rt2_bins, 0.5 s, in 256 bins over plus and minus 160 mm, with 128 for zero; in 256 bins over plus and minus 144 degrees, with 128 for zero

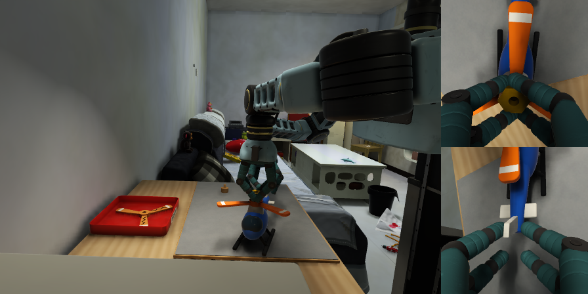R 336 -150 854, -3 62 -79, 90 -33 -30, 13, tips 19 -15 131, 19 15 131, -19 15 131, -19 -15 131. L 397 2 891, 0 0 -100, -94 35 0, 0, tips 22 0 128, 19 -11 131, -19 -1 127, -19 7 129. Base. Camera 516 612 1114, -5 -98 -18, -100 5 3

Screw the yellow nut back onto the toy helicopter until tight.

0 128 128 128 128 128 128 228 128 128 128 128 128 128 128 128 128 128 128 128 128 128 126 128 128 132 137 128 167 137 128 82 144 128 82 142 128 173 144 128 128 128
